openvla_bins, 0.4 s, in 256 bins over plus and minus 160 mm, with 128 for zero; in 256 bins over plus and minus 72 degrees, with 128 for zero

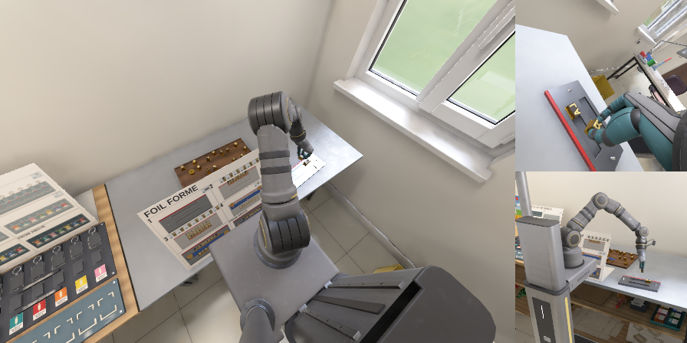R 203 -71 841, -10 46 88, 80 57 -21, 5, tips 13 28 105, 13 53 106, 5 37 57. Base. Head -34 58. Camera 766, 0 -54 -84

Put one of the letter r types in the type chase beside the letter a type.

137 139 142 128 135 138 0 128 128 128 128 128 128 128 128 128 128 128 128 128 128
